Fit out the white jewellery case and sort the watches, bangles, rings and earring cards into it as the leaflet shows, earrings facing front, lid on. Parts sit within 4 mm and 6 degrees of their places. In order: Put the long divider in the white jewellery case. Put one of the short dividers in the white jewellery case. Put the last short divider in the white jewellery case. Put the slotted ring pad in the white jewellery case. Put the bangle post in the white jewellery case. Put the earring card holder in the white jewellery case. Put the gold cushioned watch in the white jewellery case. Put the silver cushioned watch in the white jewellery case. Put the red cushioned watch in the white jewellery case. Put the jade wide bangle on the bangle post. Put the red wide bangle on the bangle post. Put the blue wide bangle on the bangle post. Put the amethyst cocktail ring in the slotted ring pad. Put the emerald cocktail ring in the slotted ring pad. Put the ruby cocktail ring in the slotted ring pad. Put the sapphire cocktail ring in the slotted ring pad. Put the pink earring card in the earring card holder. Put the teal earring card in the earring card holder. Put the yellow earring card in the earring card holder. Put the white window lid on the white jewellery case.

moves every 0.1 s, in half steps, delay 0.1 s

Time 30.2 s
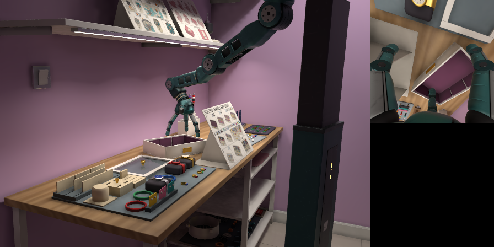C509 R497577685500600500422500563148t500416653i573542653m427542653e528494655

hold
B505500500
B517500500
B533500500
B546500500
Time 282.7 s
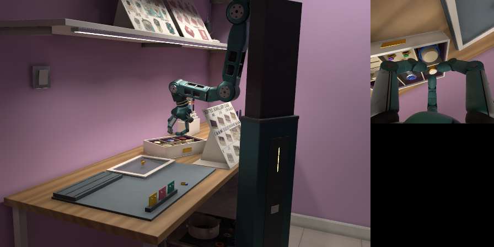C509 R482582694460591509408460497025t500479637i518510636m482510636e545524660

R489502389462554520500
R490502388456554509500
R495500387455552498500
R499500386457548488500
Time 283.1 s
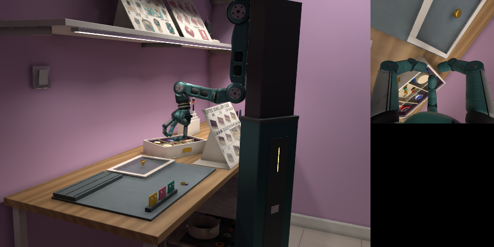C509 R479582668453588502422458547025t500479637i518510636m482510636e555525655

R503500385463540479500
R507500387472532474500
R513498388480528475500
R519500385487528480500
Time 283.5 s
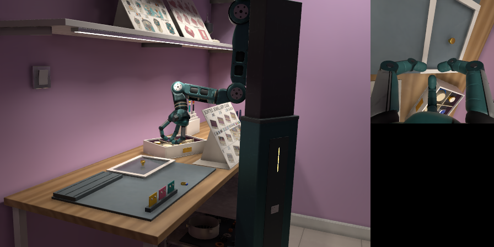C509 R481582647466594495432479570025t500479637i518510636m482510636e554525655

R526502385492532493500
R533502387495538504500
R537500389497540510500
R538500391497540510500
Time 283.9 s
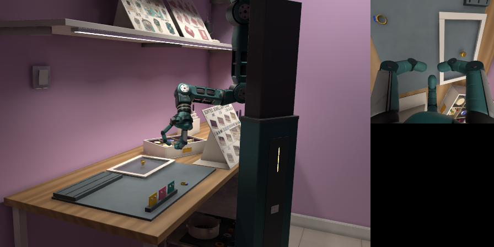C509 R487582621467594501454483587025t500479637i518510636m482510636e560524657

R540502389499540508500
R538510391499538508500
R534528394500536510500
R529550408499532508500
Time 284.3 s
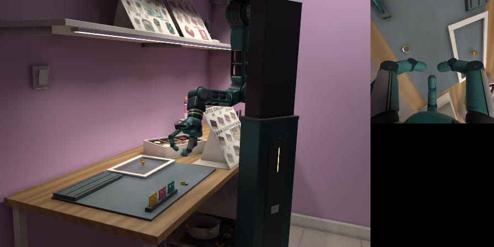C509 R494583602463592511478480595025t500479637i518510636m482510636e559524659

R522574431499530508500
R514588456501526507500
R507578479499518506500
R502556493498510501500
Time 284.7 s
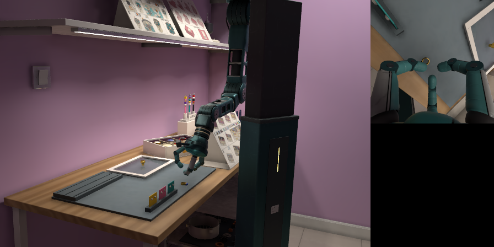C509 R497600589461590521500477597025t500479637i518510636m482510636e551524649

R502528499
hold
hold
hold
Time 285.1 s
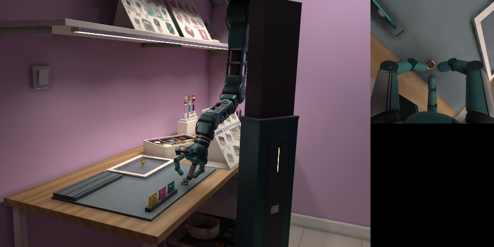C509 R498603589462590521502478598025t500479637i518510636m482510636e551524648

hold
R501514502
R501528502501498502500
R501530502
